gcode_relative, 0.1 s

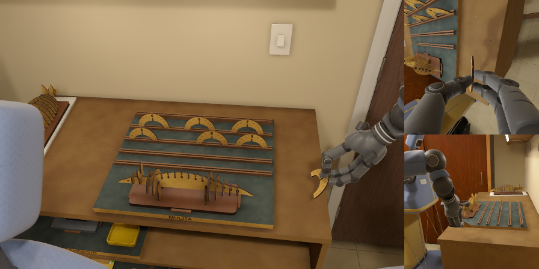R 637 -522 110, -2 57 -82, 3 -82 -57, 0, tips 0 -9 176, 15 11 178, -15 11 178. Base. Camera -147 -307 905, 75 13 -65, 14 -99 -4

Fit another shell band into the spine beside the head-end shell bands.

G91 G1 X0.4 Y11.8 Z10.2 A-6.7 B-0.1 C0.0 S0.0
